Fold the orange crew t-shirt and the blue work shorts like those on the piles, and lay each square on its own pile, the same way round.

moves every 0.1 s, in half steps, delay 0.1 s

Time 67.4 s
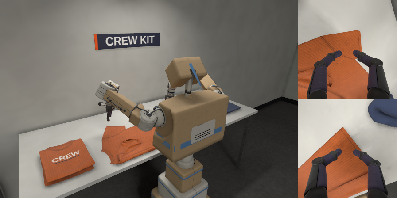C521 R543675631491599514599511488029t500477646i500523647e598584605 L423667573486594531511471595029t500523646i500478646e439586498

R495506511506480499500e493522507 L489508525502532516500
R497508510506478499500 L489512525502532518500
R495510511506478499500 L489514523500532516500e502526518
R495512509504480498500 L489516523500532516500
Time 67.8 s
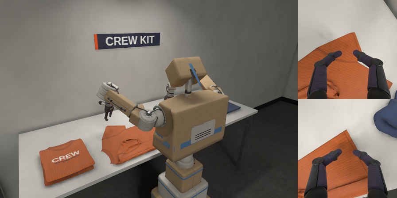C521 R542677634489598517599510503029t500477646i500523647e598587606 L420670579484592535536473589029t500523646i500478646e440588501

R495514509504480496500 L487520523502530516500
R495514509506480497500e491524505 L489522523502530516500
R495514511506478499500 L491524521502532516500
R497518512506478499500 L491524523502532516500e500534514
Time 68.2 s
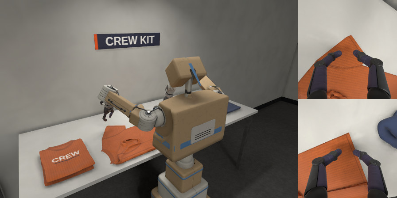C521 R540680636489598519598508518029t500477646i500523647e596589607 L417675584482590539557478579029t500523646i500478646e440593504

R497518512506478499500 L489526523502532516500
R495520509506478499500 L488530521502532516500
R495518509506480499500 L489530521502532516500e502538514
R495520511506480499500 L489530521502532516500
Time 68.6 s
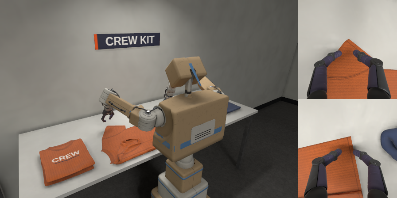C521 R539685639487597520594505534029t500477646i500523647e595593607 L415681589481588544576485563029t500523646i500478646e440598506

R495520511506480499500 L489532521502530516500
R495522511506480497500e491532505 L489532521502530516500
R495518509504480498500 L490528519502530516500
R497518508504482498500 L492526515502526514500
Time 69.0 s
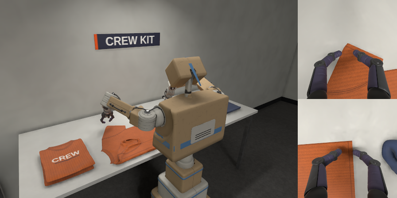C521 R537689642486596522588502547029t500477646i500523647e594596608 L412688594482586548589494545029t500523646i500478646e441605509

R499514506504486498500 L495520509503520510500
R500510504504490498500 L497514508501514508500
L498506502502508504500
hold
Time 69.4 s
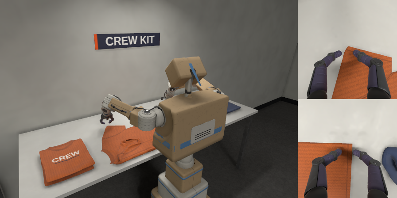C521 R537692644485596523584500555029t500477646i500523647e593599608 L411692597483584551595500532029t500523646i500478646e442610512

hold
L502496498
hold
R500498498
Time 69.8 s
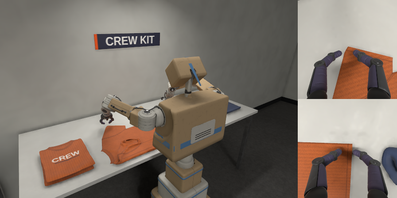C521 R537692644485596523584500555029t500477646i500523647e593599608 L411692597483584552595500532029t500523646i500478646e442610511

L502498496
R500504498 L504504496
R498510498 L504510496
R496520498 L506518499
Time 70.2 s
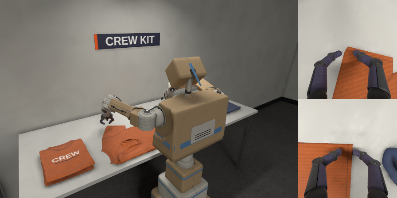C521 R536693644485596523584500555029t500477646i500523647e592600608 L411693597483584552595500532029t500523646i500478646e442611512

R495524495 L506524501
R494524497e488530501 L508526501
R496522498e492532503 L508522499
R498516498 L506516499500500502500
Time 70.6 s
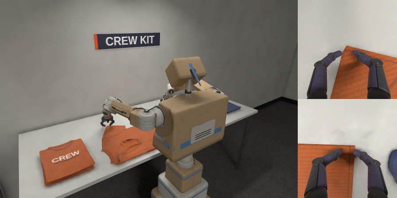C521 R535698644485596523584500555029t500477646i500523647e590604608 L412699598483584552595500532029t500523646i500478646e444615513

R498510498 L504510498
L504504496
R500500498 L502500496500500500500
hold
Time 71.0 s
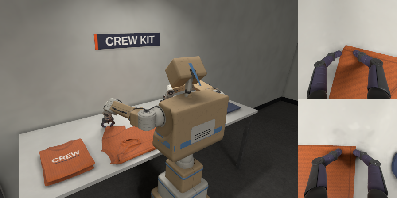C521 R534701644485596523584500555029t500477646i500523646e590607608 L412701598482584552595500532029t500523646i500478646e445617514

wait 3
L503496494
hold
hold
L502496496
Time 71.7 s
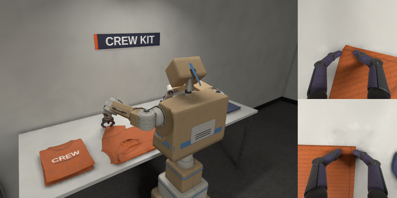C521 R534701644485596524584500555029t500477646i500523646e590607608 L412701598483584552595500531029t500523646i500478646e445617514

Ri500500501
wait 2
R502500498 L502498498
R502502498 L502500498
L502502500
hold
R500502498498498500500 L502502498
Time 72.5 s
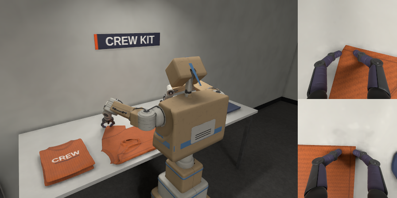C521 R534701644485596524584500555029t500477646i500522647e590607608 L412701598483584552595500532029t500523646i500478646e445618514

L502502498
Ri500501500
hold
hold
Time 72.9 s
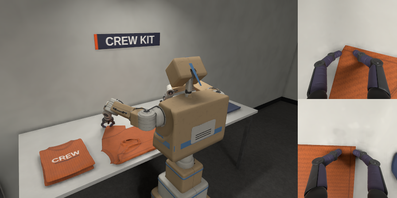C521 R534701644485596523583500555029t500477646i500522646e589607608 L412701598483584552595500531028t500522646i500478646e446618515

Lt500501501
Li500500501
hold
Rt500505500i500496501 Lt500496500i500504500
R500500496i500496500 L504502496t500495500i500505500
R498502496t500505500i500496500 Li500505500
R498502496t500505500i500495500 L504502496t500495500i500505500
R498502496t500505500 L504502496t500495500i500505500
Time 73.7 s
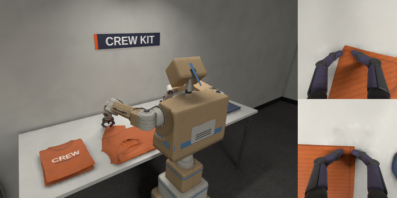C521 R534701643485596523583500555021t500481646i500519646e589607608 L412701599483584552595500531021t500519646i500481647e446618515

R498500496t500505500i500496501 L506504497t500495500i500505500
Rt500505500i500496501 Lt500495500i500505500
R500502496t500505500i500496501 L505502495t500495500i500505500
R498502496t500506500i500495500 L504502496t500495500i500505500
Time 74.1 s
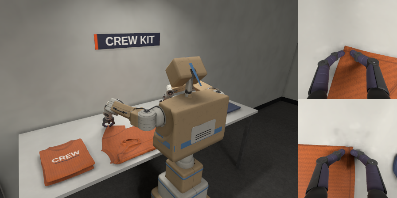C521 R533701643485596523583500555012t500487646i500515646e588607608 L413701599483584552595500531012t500514646i500486647e446618515

R499502494t500506500i500495500 L504504496t500495500i500506500
Rt500506499i500495500 Lt500495500i500506500
Rt500506499i500495500 L505504495t500495500i500506500
Rt500507499i500499500 Lt500495500i500506499
